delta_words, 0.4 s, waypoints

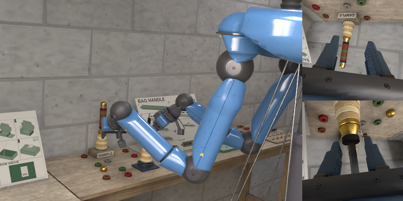R 24 465 1539, -62 75 25, -37 0 -93, 43. L -129 433 1387, -21 62 76, -96 0 -26, 49. Base. Camera 622, 2 20 98, 100 -8 0

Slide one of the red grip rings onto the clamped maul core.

R right 13 down 10 near 62 ccw 6 tipleft 2 open 3 L right 0 tipaway 0 B500500500
